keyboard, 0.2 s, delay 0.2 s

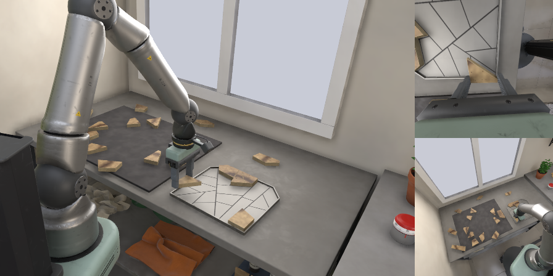R -36 634 938, 0 100 0, -55 0 -84, 61. Base. Camera 685, 3 46 89, 100 -6 0

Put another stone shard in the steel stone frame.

> x10
